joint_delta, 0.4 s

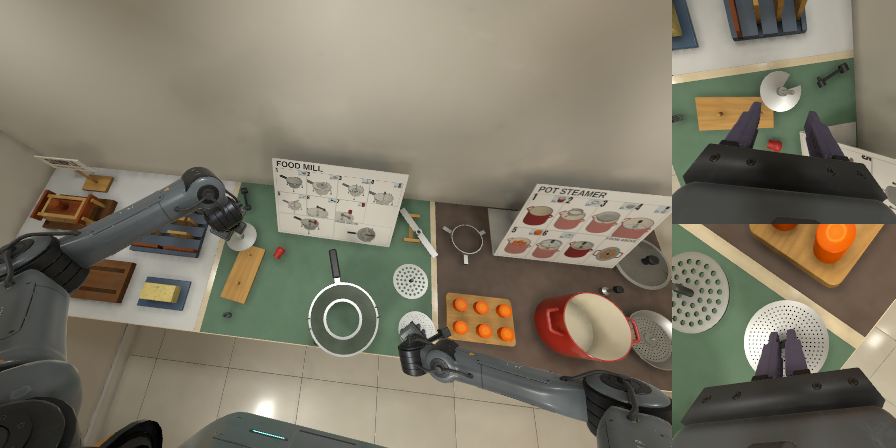R joints 34 44 -111 101 -9 -72 -31, 254 -256 22, 35 -29 -89, -64 -77 0, 11. L joints 41 53 -63 98 -84 -49 24, 430 382 189, 15 32 -94, 97 -25 7, 62. Torso joints 697. Base. Camera 215 11 942, 36 7 -93, 20 -98 0

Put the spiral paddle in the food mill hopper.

R499502503504497498500489 L634443304358507564684500 T498 B500500500
